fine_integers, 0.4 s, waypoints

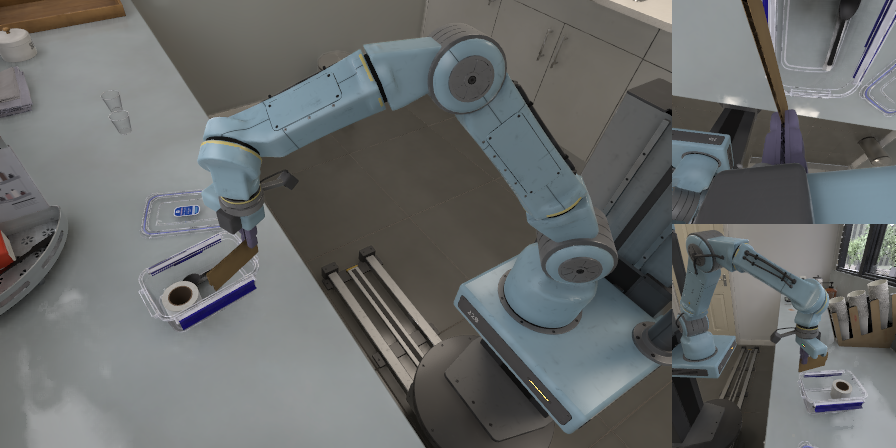R 563 -279 145, 0 -1 -100, 42 -91 1, 1. Camera 682 217 714, -35 -59 -73, -87 49 2
56270,-27935,14470,30585,6755,42,148

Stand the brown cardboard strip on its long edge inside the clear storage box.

59833,-27814,13039,31070,3554,132,28
